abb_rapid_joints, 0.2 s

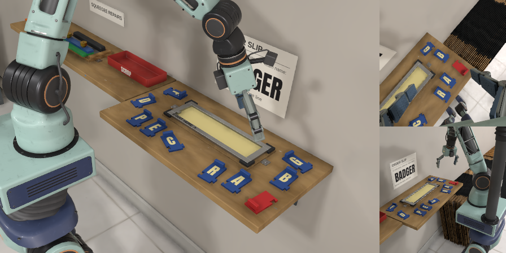R joints -23 24 -69 118 -138 -38 -38, 440 -282 194, 30 -20 -93, -54 -84 1, 138. Torso joints 426. Base. Camera -255 -806 752, 56 61 -56, 76 -65 6
MoveAbsJ [-23.3,24.3,-69.2,117.8,-137.6,-38.2,-37.9], vmax, fine, tool0;
g_MoveTo 138.0;
Set_torso [425.9];
Set_base [0.0,0.0,0.0];

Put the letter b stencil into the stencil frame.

MoveAbsJ [-23.1,24.0,-69.2,117.9,-137.5,-38.2,-38.1], vmax, fine, tool0;
Set_base [3.3,-1.5,1.9];
